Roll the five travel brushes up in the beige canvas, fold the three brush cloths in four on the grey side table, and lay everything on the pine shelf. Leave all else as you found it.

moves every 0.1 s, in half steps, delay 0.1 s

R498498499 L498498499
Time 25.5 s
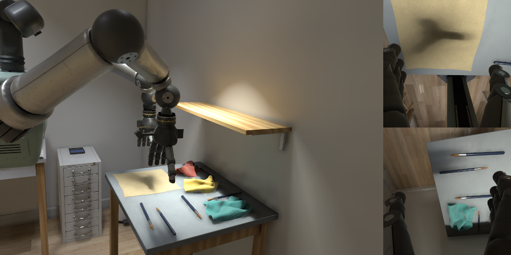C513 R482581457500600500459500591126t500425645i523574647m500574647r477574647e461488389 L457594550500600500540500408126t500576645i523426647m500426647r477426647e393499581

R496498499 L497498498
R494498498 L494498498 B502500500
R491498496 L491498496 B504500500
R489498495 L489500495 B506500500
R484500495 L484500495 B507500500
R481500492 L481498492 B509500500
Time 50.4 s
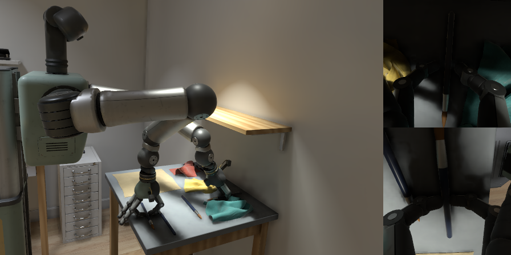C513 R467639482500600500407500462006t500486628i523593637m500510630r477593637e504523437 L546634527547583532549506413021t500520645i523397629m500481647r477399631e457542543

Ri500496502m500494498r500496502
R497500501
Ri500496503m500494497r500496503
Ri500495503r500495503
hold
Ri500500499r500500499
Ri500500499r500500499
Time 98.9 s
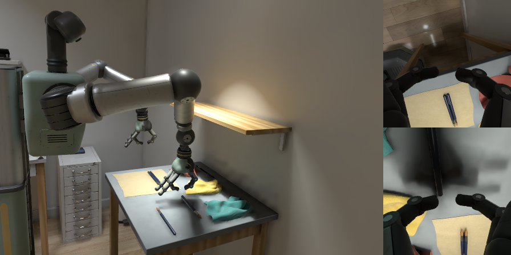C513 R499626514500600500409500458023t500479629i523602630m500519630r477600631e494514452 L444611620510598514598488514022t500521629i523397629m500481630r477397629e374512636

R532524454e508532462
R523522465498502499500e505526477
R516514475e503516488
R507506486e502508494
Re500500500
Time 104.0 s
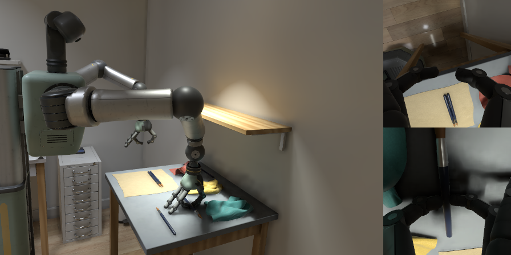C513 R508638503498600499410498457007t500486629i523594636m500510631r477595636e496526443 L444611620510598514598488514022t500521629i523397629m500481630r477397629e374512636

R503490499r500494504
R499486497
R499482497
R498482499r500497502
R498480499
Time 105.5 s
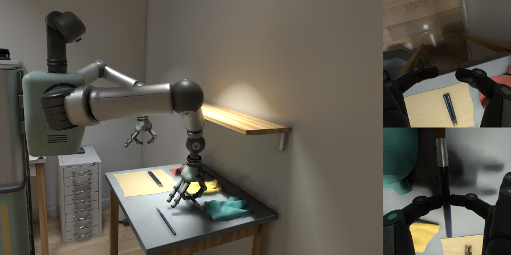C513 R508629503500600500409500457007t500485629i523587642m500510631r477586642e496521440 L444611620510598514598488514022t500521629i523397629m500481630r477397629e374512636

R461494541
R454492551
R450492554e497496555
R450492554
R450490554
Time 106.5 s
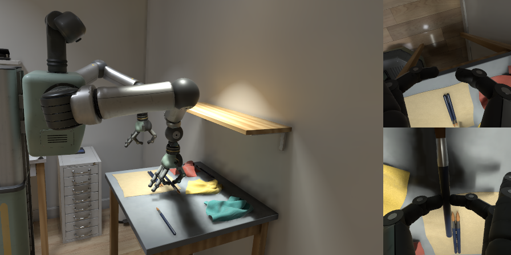C513 R485627530500600500410500457007t500485629i523587642m500510631r477586642e493521465 L444611620510598514598488514022t500521629i523397629m500481630r477397629e374512636

R453504553
R453506553502498501500e477510564
R453506553e475506560
R452506555
R455508554
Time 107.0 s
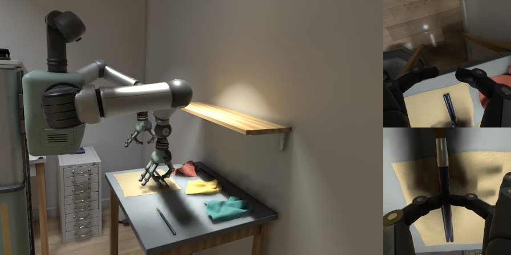C513 R474628544500600500410500457007t500485629i523587642m500510631r477586642e488523481 L444611620510598514598488514022t500521629i523397629m500481630r477397629e374512636

R458508554
R463510550
R469512544
R480510535
R486510524
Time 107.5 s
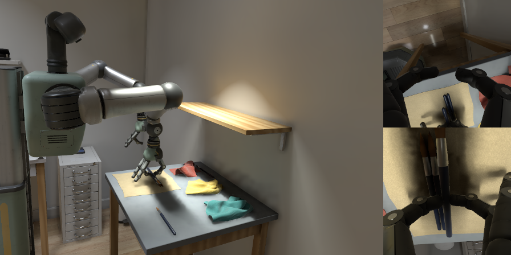C513 R462631560500600500410500457007t500485629i523587642m500510631r477586642e480528496 L444611620510598514598488514022t500521629i523397629m500481630r477397629e374512636

R492504512
hold
R499498497
hold
hold
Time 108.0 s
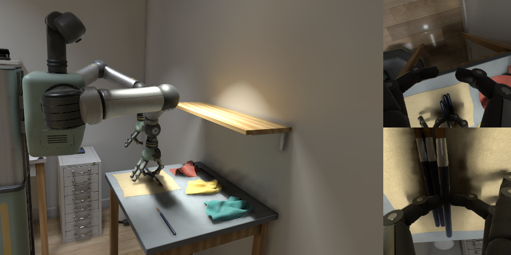C513 R460633563500600500410500457007t500485629i523587642m500510631r477586642e478529499 L444611620510598514598488514022t500521629i523397629m500481630r477397629e374512636

R499498497
R499500497500498500500
R499504497
R499508497
R501508496
R501508496
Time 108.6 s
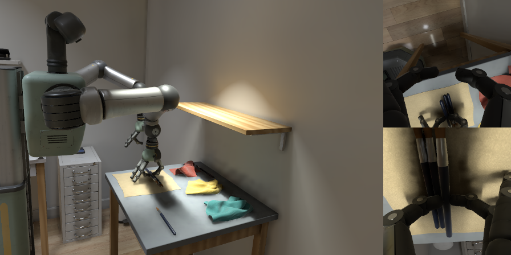C513 R460634563500600500410500456007t500485629i523587642m500510631r477586642e478530499 L444611620510598514598488514022t500521629i523397629m500481630r477397629e374512636

R499508497
R499506497
hold
R499498497
hold
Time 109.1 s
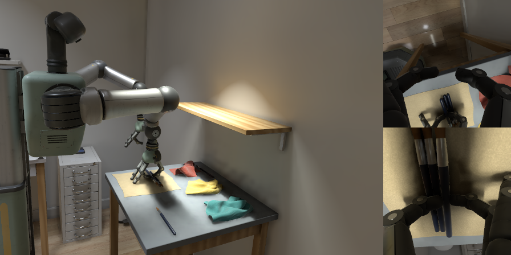C513 R460635563500600500410500456007t500486629i523587642m500510631r477586642e478531499 L444611620510598514598488514022t500521629i523397629m500481630r477397629e374512636

hold
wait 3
Ri500504497r500501499
Rt500500499m500500498r500507495
Rt500496500i500511492m500506500r500509494
Rt500494500i500517486m500509500r500514489
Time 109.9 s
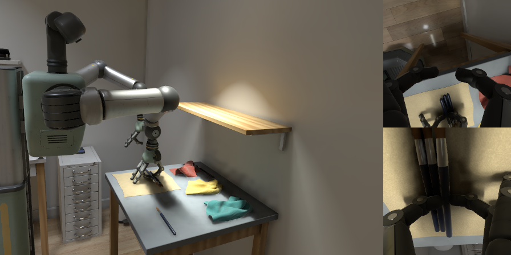C513 R460635563500600500410500456007t500485629i523587642m500510631r477587641e478531499 L444611620510598514598488514022t500521629i523397629m500481630r477397629e374512636

Rt500494501m500509501r500510493
Rt500494500i500511491m500505500r500505496
Ri500507494r500504496
Rt500496501i500504496r500504497
Rt500499501
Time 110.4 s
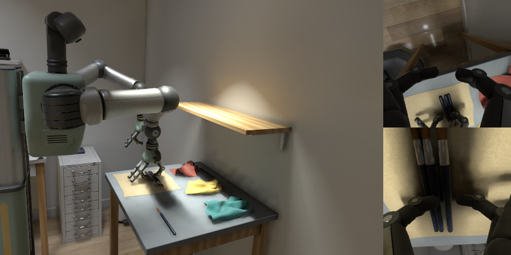C513 R460635563500600500410500456023t500479628i523601631m500519631r477601631e478531499 L444611620510598514598488514022t500521629i523397629m500481630r477397629e374512636

Rt500501500r500503497
Rt500502500
Rr500501499
hold
hold
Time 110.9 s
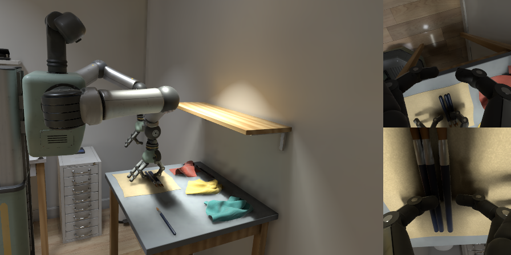C513 R460635563500600500410500456023t500479629i523603629m500519630r477603629e478531499 L444611620510598514598488514022t500521629i523397629m500481630r477397629e374512636

R502480489
R507462478
R512460456
R518468433
R522482419
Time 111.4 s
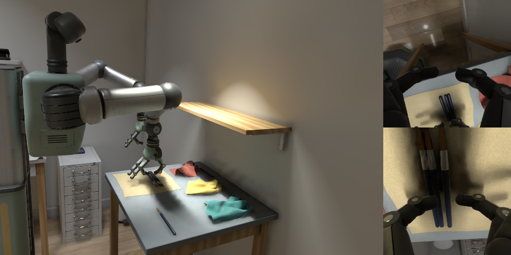C513 R462630559500600500410500456022t500479629i523603629m500519630r477603629e481527494 L444611620510598514598488514022t500521629i523397629m500481630r477397629e374512636

R523492417
R521496418
R521496418e526490435
R521498418e521488435
R522498416
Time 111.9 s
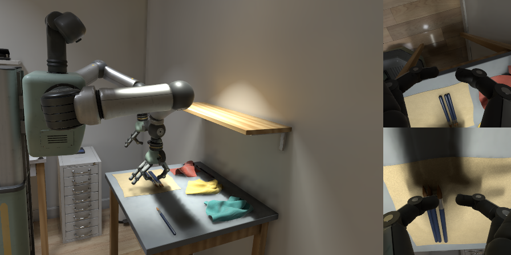C513 R468627537500600500410500456022t500479629i523603629m500519630r477603629e491524475 L444611620510598514598488514022t500521629i523397629m500481630r477397629e374512636

R522496416
R522496416
R521496418
R522496416
R522496419498500499500
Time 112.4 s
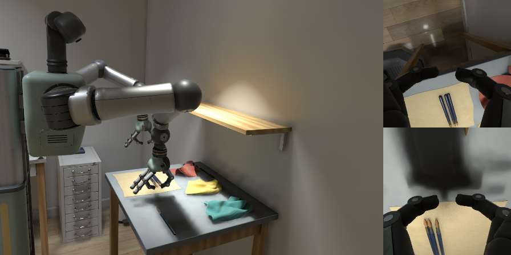C513 R474627514500600501410500456022t500479629i523603629m500519630r477603629e495522453 L444611620510598514598488514022t500521629i523397629m500481630r477397629e374512636

R521498418e496492426
R521498418e493490416
R523498414
R522500416
R521506421
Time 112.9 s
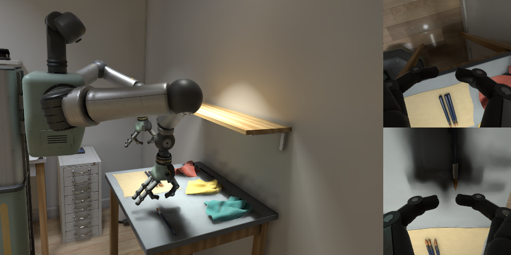C513 R480626492500600500410500456022t500479629i523603629m500519630r477603629e494520429 L444611620510598514598488514022t500521629i523397629m500481630r477397629e373513636

R519516431
R515524441
R511524454
R508518469
R504508483e497500491
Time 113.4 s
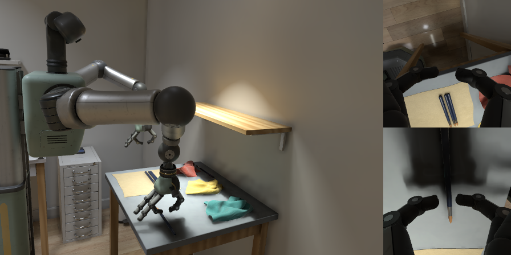C513 R485631475500600500410500456022t500479629i523603629m500519630r477603629e489524411 L444611620510598514598488514022t500521629i523397629m500481630r477397629e374513636

hold
hold
hold
hold
R497504501
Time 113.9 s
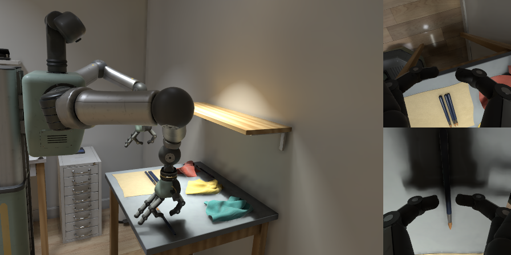C513 R486632473500600500410500456022t500479629i523603629m500519630r477603629e489524409 L444611620510598514598488514022t500521629i523397629m500481630r477397629e374512636

R498508503e504516505
R498510503e504520505
R496508502499500502500e504520505
R496508502
R496510502
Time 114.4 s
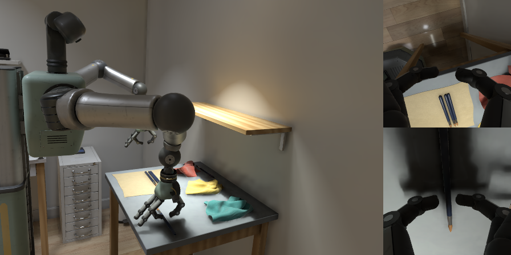C513 R486634474500600500410500456022t500479629i523603629m500519630r477603629e489528410 L444611620510598514598488514022t500521629i523397629m500481630r477397629e374513636

R496510502
R497510501
R498510499
R498510499
R498510499
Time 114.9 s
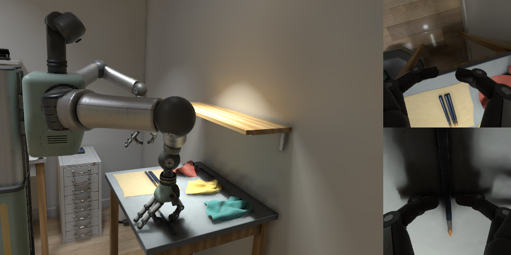C513 R485637475500600500410500456022t500479629i523603629m500519630r477603629e490530411 L444611620510598514598488514022t500521629i523397629m500481630r477397629e374513636

R498510499
R498510499
R498498499
Rm500500501
hold
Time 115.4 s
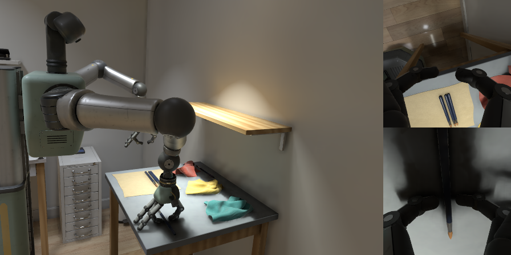C513 R485638475500600500410500456022t500480628i523603629m500519630r477603629e490531411 L444611620510598514598488514022t500521629i523397629m500481630r477397629e374513636

hold
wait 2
Rt500503500m500497500
Rt500505500m500495500
hold
Rm500495500
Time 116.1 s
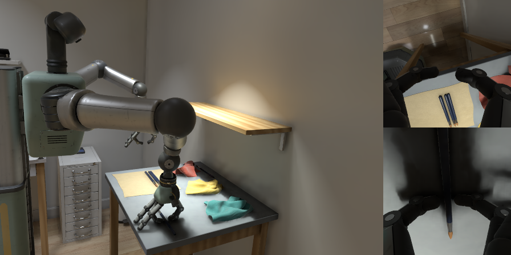C513 R485638475500600500410500456017t500482629i523603629m500516630r477603629e490531411 L444611620510598514598488514022t500521629i523397629m500481630r477397629e374513636

Rt500503500m500495500
R498500499m500495500
Rt500503500m500495500
Rt500503500m500495500
R498502499t500504500m500501500
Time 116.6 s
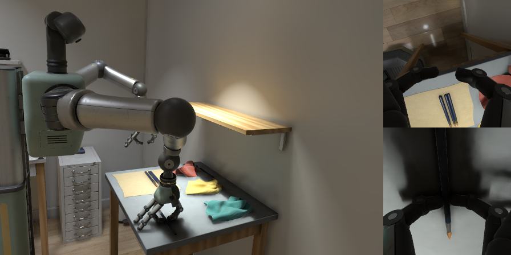C513 R485638475500600500410500456007t500486629i523603629m500510630r477603629e490531411 L444611620510598514598488514022t500521629i523397629m500481630r477397629e374513636

Rt500500499i500499501m500498498r500499501
Rt500501498i500496503m500495497r500494505
R497500498i500495505
Rt500502499i500494505r500494505
Ri500494505r500494505
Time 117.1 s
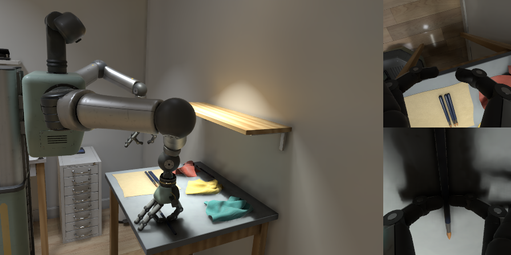C513 R485638475500600500410500456005t500486628i523600631m500509630r477600631e490531411 L444611620510598514598488514022t500521629i523397629m500481630r477397629e374513636

R501500498i500494505m500496499r500494505
Ri500494505r500494505
hold
R500502500
hold
hold
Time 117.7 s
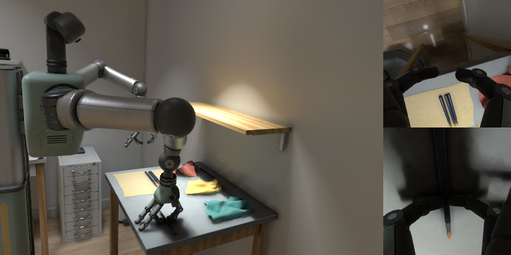C513 R485638474499600499410498456005t500486628i523597634m500508630r477597634e490531412 L444611620510598514598488514022t500521629i523397629m500481630r477397629e374513636

hold
hold
R500496500501500498500
R500490500
R500486500502500497500
R498482499t500504499m500495498
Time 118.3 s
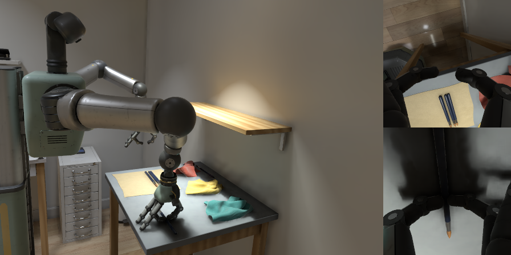C513 R485637475499600499410498456004t500486628i523593637m500508630r477594637e490530411 L444611620510598514598488514022t500521629i523397629m500481630r477397629e374513636

R499480497i500498501r500498502
R498480499i500497502m500495497r500497502
R498482499m500494497r500497502
R500486500t500504498i500496503r500498501
R500488500
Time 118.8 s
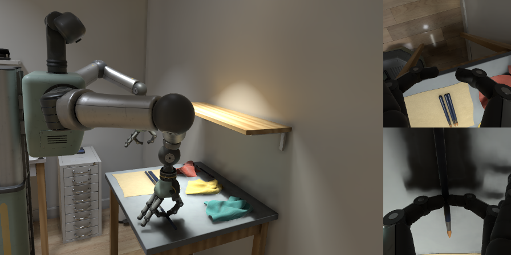C513 R485632474500600500410500456003t500487629i523590639m500508631r477588641e489528410 L444611620510598514598488514022t500521629i523397629m500481630r477397629e374513636

R498490499
R498494499i500501500
hold
hold
R491496518
R485494538
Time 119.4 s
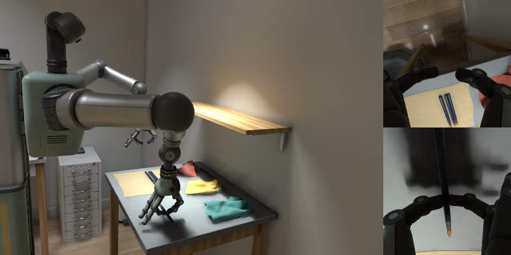C513 R485631475500600500410500456003t500487629i523588641m500508631r477584643e489527409 L444611620510598514598488514022t500521629i523397629m500481630r477397629e374513636

R480492556
R478490567e523490578
R474490572
R474490572
R474490572501500498500
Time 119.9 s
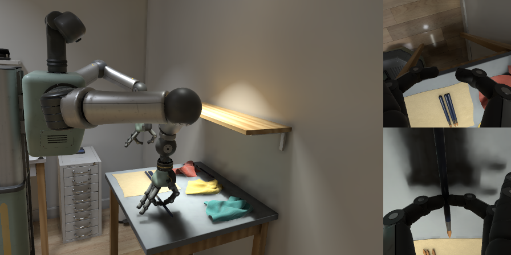C513 R480629490500600499410499456003t500487629i523588641m500508631r477584643e494525426 L444611620510598514598488514022t500521629i523397629m500481630r477397629e374512636

R475490570
R474490572
R474492572e499494581
R475496570
R477498571
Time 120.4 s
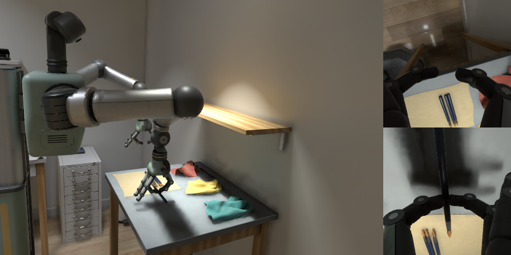C513 R474627508500600499410500456003t500487629i523588641m500508631r477584643e496525448 L444611620510598514598488514022t500521629i523397629m500481630r477397629e374512636

R478502569
R478504569
R478504569
R478504569
R477506571
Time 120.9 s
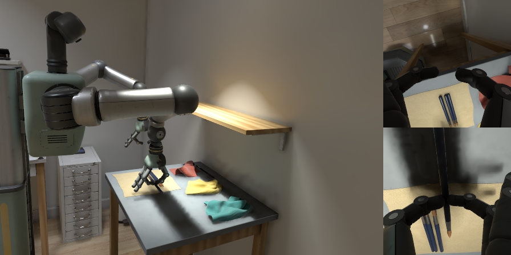C513 R468628529500600499410500456003t500487629i523588641m500508631r477584643e493527468 L444611620510598514598488514022t500521629i523397629m500481630r477397629e374512636

R477506571e473506571
R477506571
R479508568
R479510558
R479512551
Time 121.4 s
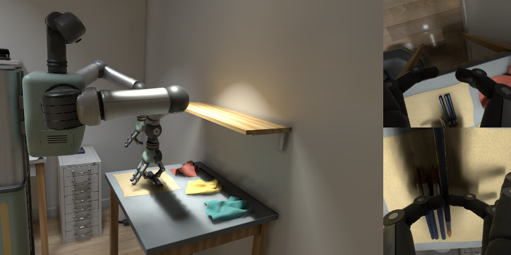C513 R462630549500600499410500456003t500487629i523588641m500508631r477584643e486529487 L444611620510598514598488514022t500521629i523397629m500481630r477397629e374513636

R482512538
R487510527
R492504512
R497500501
hold
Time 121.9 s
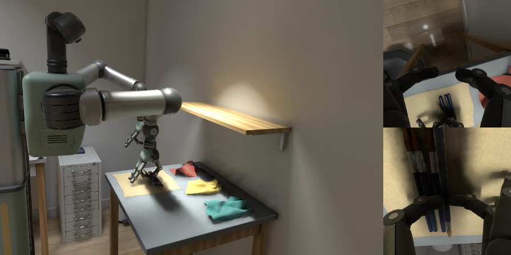C513 R458633559500600499410500456003t500487629i523588641m500508631r477584643e480532496 L444611620510598514598488514022t500521629i523397629m500481630r477397629e374513636

hold
hold
hold
R499502497
R499506497
R499508497
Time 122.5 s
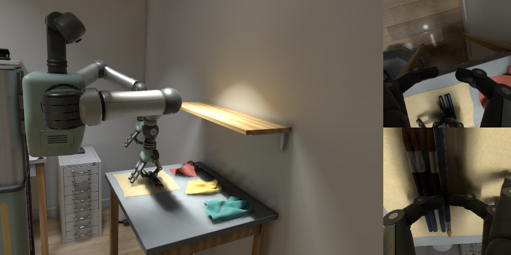C513 R458633559500600499410500456003t500487629i523588641m500508631r477584643e480532496 L444611620510598514598488514022t500521629i523397629m500481630r477397629e374513636

R499508497502500501500
R499508497
R499508497
R499498497
hold
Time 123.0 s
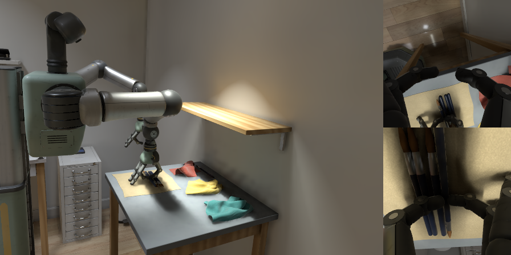C513 R459635559500600500410500456003t500487628i523588641m500508631r477585643e480534496 L444611620510598514598488514022t500521629i523397629m500481630r477397629e374513636

hold
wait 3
Rr500503498
Rt500502499i500503498m500496497
Rt500497500i500504497m500503499r500511493
Rt500493501i500509493m500509500r500516488
